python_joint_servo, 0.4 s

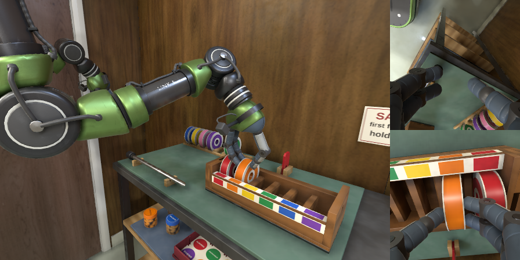R joints 32 4 108 -35 -90 -106, 439 -509 966, 20 -5 -98, 32 95 1, 20, tips 0 -19 145, 12 17 147, -12 18 147. L joints -26 -1 124 -17 -79 -140, 486 31 1043, 14 -24 -96, 97 21 9, 30, tips 0 24 146, 12 -23 147, -12 -23 147. Torso joints 727. Base. Camera -22 -604 1155, 86 45 -24, 46 -89 1
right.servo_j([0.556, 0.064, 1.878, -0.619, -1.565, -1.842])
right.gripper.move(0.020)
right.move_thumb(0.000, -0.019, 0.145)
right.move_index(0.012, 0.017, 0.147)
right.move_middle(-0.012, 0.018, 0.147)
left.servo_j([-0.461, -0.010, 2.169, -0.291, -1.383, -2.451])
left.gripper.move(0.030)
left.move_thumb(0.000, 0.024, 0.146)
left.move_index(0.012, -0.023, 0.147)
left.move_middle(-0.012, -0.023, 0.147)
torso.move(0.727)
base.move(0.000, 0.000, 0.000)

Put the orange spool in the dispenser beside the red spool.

right.servo_j([0.530, 0.095, 1.932, -0.631, -1.647, -1.873])
right.gripper.move(0.029)
right.move_thumb(0.000, -0.023, 0.145)
right.move_index(0.012, 0.022, 0.147)
right.move_middle(-0.012, 0.022, 0.147)
